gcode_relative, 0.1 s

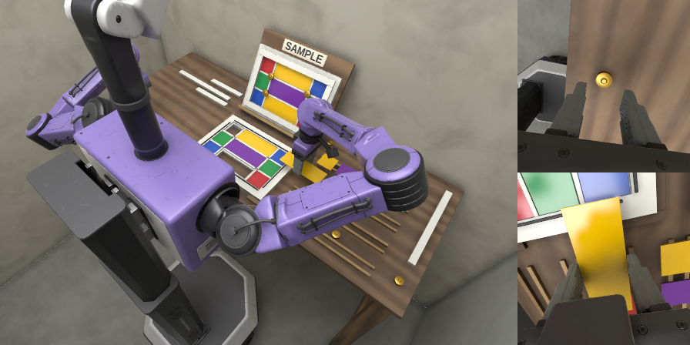R 431 -154 72, -3 2 -100, 100 -1 -3, 54. L 274 474 65, 0 0 -100, 100 3 0, 41. Base. Camera -132 -449 819, 47 40 -79, 65 -76 0

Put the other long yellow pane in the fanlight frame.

T1 G91 G1 X-11.1 Y20.2 Z0.0 A0.0 B0.2 C0.1 S44.4
